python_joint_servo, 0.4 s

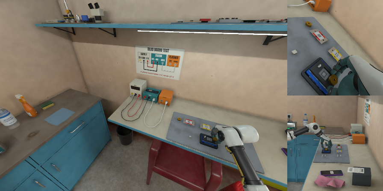R joints 13 34 98 27 -73 12, 502 -427 50, 0 -1 -100, 99 -13 0, 28, tips 15 25 124, 24 68 125, 6 68 125, -10 41 66, -22 39 59. Torso joints 412. Base. Camera 83 -2 653, 82 4 -56, 4 -100 0
arm.servo_j([0.222, 0.600, 1.711, 0.476, -1.271, 0.204])
arm.gripper.move(0.028)
arm.move_thumb(0.015, 0.025, 0.124)
arm.move_index(0.024, 0.068, 0.125)
arm.move_middle(0.006, 0.068, 0.125)
arm.move_ring(-0.010, 0.041, 0.066)
arm.move_little(-0.022, 0.039, 0.059)
torso.move(0.412)
base.move(0.000, 0.000, 0.000)

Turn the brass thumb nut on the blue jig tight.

arm.servo_j([0.387, 0.725, 1.459, 1.113, -1.374, -0.698])
arm.move_index(0.024, 0.067, 0.125)
arm.move_little(-0.021, 0.039, 0.058)
